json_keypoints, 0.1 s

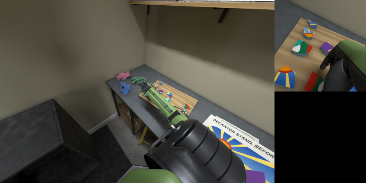R 476 -525 54, 17 -3 -99, -7 -100 1, 39, tips 15 9 124, 15 84 126, 6 43 74, -10 40 66. Base. Head -40 45. Camera 113 -57 690, 54 -45 -71, -64 -77 0
{"arm": {"points": [455.6, -521.9, 171.9, 477.8, -495.4, 53.2, 473.4, -554.7, 54.0], "thumb": [14.9, 9.1, 124.1], "index": [14.6, 83.9, 125.6], "middle": [6.0, 43.2, 73.9], "ring": [-9.7, 40.3, 66.0]}, "base": [0.0, 0.0, 0.000], "head": [-0.698, 0.786]}

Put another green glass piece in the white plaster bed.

{"arm": {"points": [456.0, -521.9, 170.2, 478.4, -495.7, 51.4, 474.0, -555.2, 52.4], "thumb": [15.0, 9.6, 124.9], "index": [14.6, 84.1, 125.6], "middle": [6.0, 43.2, 74.0], "ring": [-9.7, 40.4, 66.1]}, "base": [0.2, 0.0, 0.000], "head": [-0.695, 0.786]}
